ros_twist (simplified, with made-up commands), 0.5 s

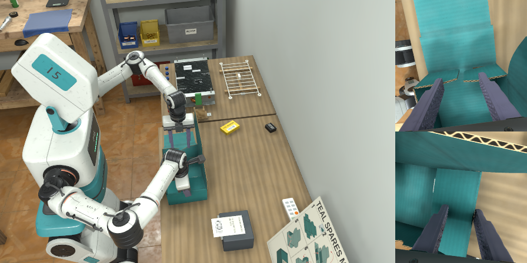R 468 -117 88, 10 24 -96, 4 -97 -24, 45. L 462 121 90, -3 -1 -100, 100 0 -3, 61. Base. Camera 468 -977 1212, 5 72 -69, 99 -12 -5

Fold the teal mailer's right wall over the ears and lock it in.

right_twist: {linear: {x: 0.057, y: 0.005, z: -0.063}, angular: {x: -0.35, y: -1.00, z: -0.14}}
right_gripper: {position: 0.028}
left_twist: {linear: {x: 0.000, y: 0.000, z: 0.000}, angular: {x: 0.00, y: 0.00, z: 0.00}}
left_gripper: {position: 0.062}
cmd_vel: {linear: {x: 0.000, y: 0.000}, angular: {z: 0.000}}
